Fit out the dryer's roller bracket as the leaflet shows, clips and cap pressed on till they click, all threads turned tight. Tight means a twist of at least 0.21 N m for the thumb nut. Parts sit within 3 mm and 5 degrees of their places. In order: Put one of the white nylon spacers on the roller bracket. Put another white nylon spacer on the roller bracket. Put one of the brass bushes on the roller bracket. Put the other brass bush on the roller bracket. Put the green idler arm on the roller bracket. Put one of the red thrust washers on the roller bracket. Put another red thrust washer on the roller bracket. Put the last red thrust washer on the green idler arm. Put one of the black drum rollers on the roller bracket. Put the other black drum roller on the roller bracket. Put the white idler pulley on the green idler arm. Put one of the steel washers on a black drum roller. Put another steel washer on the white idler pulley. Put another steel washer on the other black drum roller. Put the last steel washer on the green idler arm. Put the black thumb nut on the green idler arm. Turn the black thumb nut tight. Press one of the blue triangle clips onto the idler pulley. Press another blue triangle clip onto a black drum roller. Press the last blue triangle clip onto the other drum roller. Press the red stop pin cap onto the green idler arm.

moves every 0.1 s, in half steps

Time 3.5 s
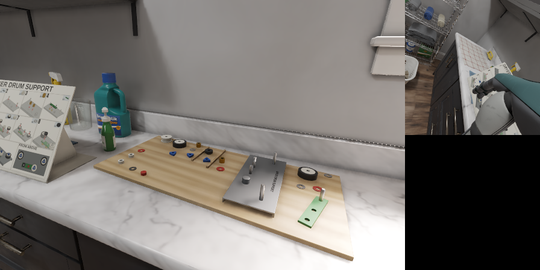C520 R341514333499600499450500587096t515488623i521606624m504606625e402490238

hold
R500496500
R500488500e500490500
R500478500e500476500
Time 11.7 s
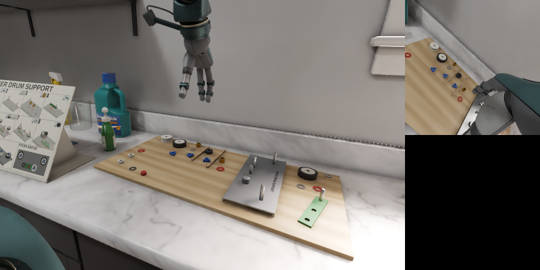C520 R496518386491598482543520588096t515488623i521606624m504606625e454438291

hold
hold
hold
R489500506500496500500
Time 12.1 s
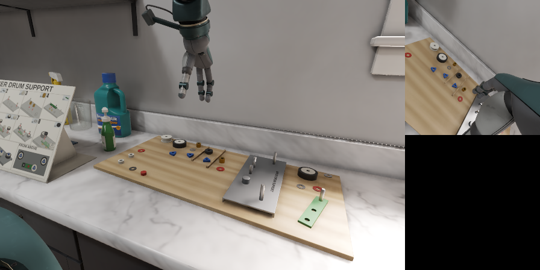C520 R496518385491598482543520588096t515488623i521606624m504606625e454438290

R473500511500494500500
R454500519500488500500
R441502526500484500500
R447502524500486500500
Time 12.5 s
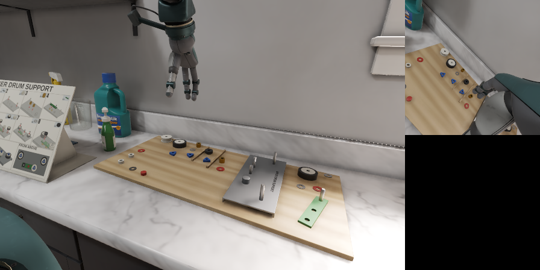C520 R486518390493598481534520592096t515488623i521606624m504606625e453438291

R464500516500492500500
R481500508
R492500503
R497500502500500500500
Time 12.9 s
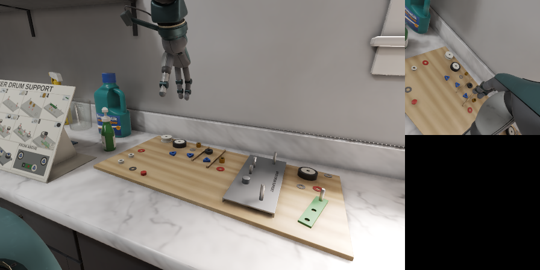C520 R483518391493598481532520593096t515488623i521606624m504606625e452438292

hold
hold
hold
R506500495500502500500
R514500489500504500500
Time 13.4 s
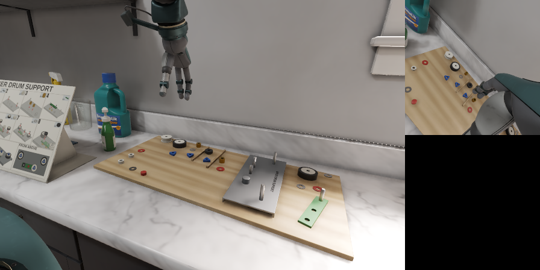C520 R483518391493598481533520592096t515488623i521606624m504606625e452438292

R525500477500508500500
R540500466500512500500
R555500457500516500500
R569500448500520500500
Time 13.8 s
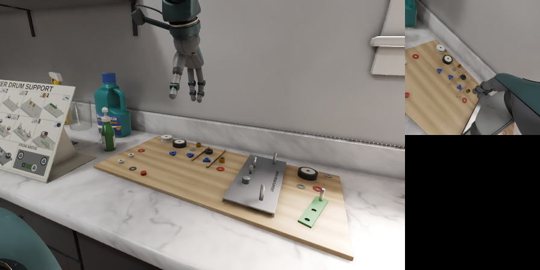C520 R492518383491598482542520589096t515488623i521606624m504606625e452438288

R577500439500522500500
R583500434500524500500
R586498432500526500500
R588500431500526500500
